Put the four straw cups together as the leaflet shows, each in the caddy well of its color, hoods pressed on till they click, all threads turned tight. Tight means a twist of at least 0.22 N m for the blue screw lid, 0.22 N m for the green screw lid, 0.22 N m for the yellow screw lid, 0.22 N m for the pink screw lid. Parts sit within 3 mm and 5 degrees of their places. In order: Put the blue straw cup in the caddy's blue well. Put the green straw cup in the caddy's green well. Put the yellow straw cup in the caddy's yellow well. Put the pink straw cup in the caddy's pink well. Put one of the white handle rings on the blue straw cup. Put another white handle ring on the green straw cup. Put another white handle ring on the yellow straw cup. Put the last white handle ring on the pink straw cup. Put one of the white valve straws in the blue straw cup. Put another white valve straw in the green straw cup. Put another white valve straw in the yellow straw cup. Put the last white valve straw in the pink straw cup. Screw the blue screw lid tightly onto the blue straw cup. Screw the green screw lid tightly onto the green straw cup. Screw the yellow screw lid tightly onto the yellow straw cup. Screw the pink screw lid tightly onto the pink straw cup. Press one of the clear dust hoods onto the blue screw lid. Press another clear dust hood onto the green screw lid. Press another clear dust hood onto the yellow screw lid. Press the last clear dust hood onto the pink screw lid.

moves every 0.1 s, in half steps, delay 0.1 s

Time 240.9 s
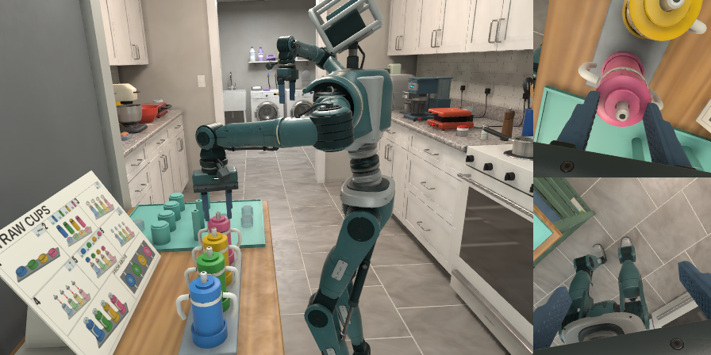C517 R525539627499600500539500592110e573498685 L470597471500600501404501473046e537533437

L500502500499434501500
L500502500
hold
hold
L500500500500500500473
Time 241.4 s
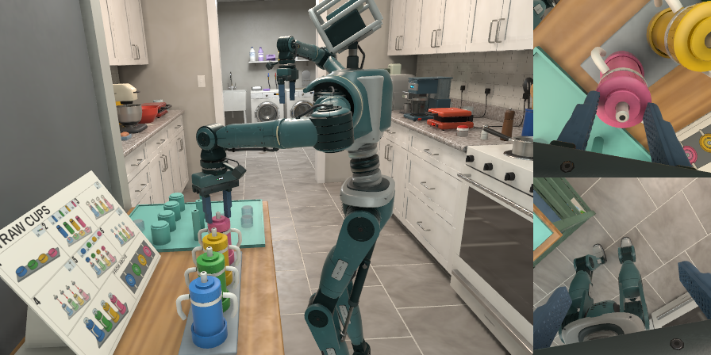C517 R525539627499600500539500592110e573498685 L470597471500600501422500438046e537534437

hold
hold
hold
hold
hold
L500510500501514499500
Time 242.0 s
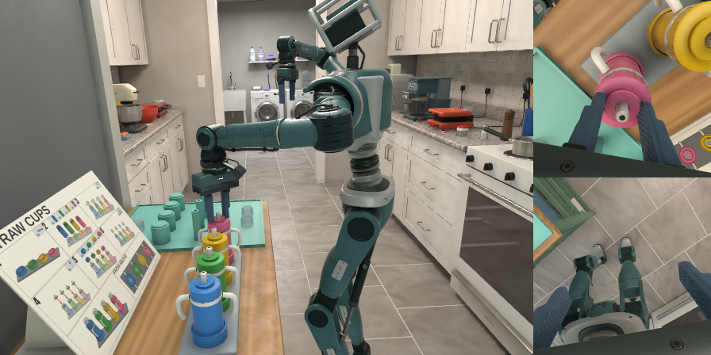C517 R525539627499600500539500592110e573498685 L470597471500600501422500438034e537534437

L500520500501534499500
L500522500501564499500
L501522499501590499500
L501520499501602499500e500504503
L501520499499604499500e500506500
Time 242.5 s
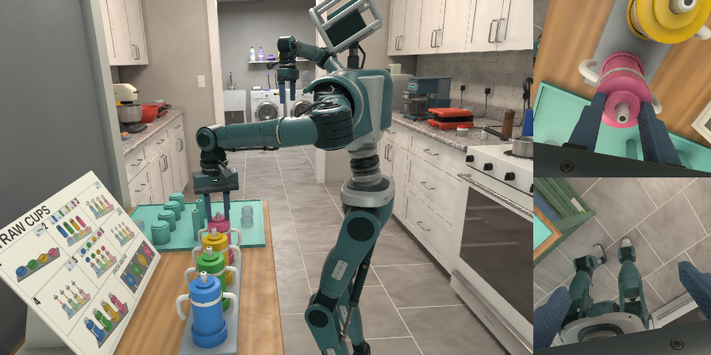C517 R526540628499600500539501592110e573498685 L470598471500600501403500476035e536533437

L501520499499604499500e497502500
L501520499499606499500e500500500
L501520499501606499500
L501520499501606499500
L501520499500606497500
